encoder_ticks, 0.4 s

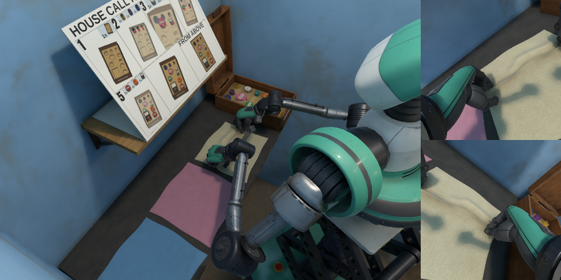R joints 41 12 -51 91 21 -67 28, 522 58 16, -3 7 -100, 90 44 1, 0, tips 12 47 124, 22 45 124, 6 60 125, -10 43 56, -22 41 51. L joints 7 49 -26 127 9 -79 73, 432 235 15, 5 -9 -99, -90 -44 0, 15, tips 15 -26 125, 15 -69 125, 6 -43 74, -10 -40 66, -22 -39 60. Torso joints 234. Base. Camera -109 601 912, 56 -34 -76, -54 -84 -3
2518,2185,1466,3080,2283,1282,2367,0,12,47,124,22,45,124,6,60,125,-10,43,56,-22,41,51,2125,2605,1752,3495,2154,1148,2877,15,15,-26,125,15,-69,125,6,-43,74,-10,-40,66,-22,-39,60,234,0,0,2048

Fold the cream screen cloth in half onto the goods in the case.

2520,2183,1466,3075,2283,1283,2366,0,18,75,110,19,33,118,5,44,118,-10,42,56,-21,41,52,2126,2602,1749,3478,2152,1161,2875,0,15,-27,125,16,-61,126,6,-43,74,-10,-40,66,-21,-39,60,234,0,0,2048
